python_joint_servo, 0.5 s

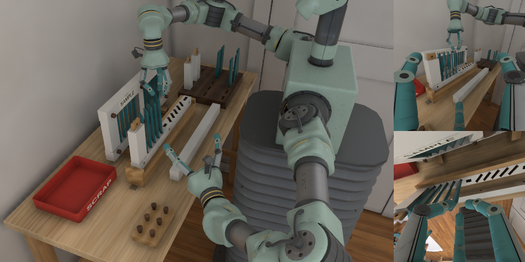R joints 103 16 -89 80 -109 114 -11, 516 -23 215, -10 10 -99, -78 -63 1, 24, tips 0 -20 146, 17 10 146, -17 10 146. L joints 58 99 -101 138 -126 -41 -37, 321 236 196, 56 -83 6, -74 -46 50, 142, tips 0 82 147, 71 -41 147, -71 -41 147. Torso joints 342. Base. Camera 124 945 847, 20 -76 -61, -96 -27 2
right.servo_j([1.799, 0.274, -1.551, 1.393, -1.899, 1.997, -0.198])
right.gripper.move(0.024)
right.move_thumb(0.000, -0.020, 0.146)
right.move_index(0.017, 0.010, 0.146)
right.move_middle(-0.017, 0.010, 0.146)
left.servo_j([1.005, 1.732, -1.762, 2.413, -2.200, -0.721, -0.639])
left.gripper.move(0.142)
left.move_thumb(0.000, 0.082, 0.147)
left.move_index(0.071, -0.041, 0.147)
left.move_middle(-0.071, -0.041, 0.147)
torso.move(0.342)
base.move(0.000, 0.000, 0.000)

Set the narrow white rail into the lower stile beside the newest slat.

right.servo_j([1.835, 0.594, -1.598, 1.572, -1.950, 2.029, -0.081])
right.gripper.move(0.026)
right.move_thumb(0.000, -0.021, 0.146)
right.move_index(0.018, 0.010, 0.146)
right.move_middle(-0.019, 0.011, 0.146)
left.servo_j([1.004, 1.732, -1.761, 2.411, -2.201, -0.723, -0.636])
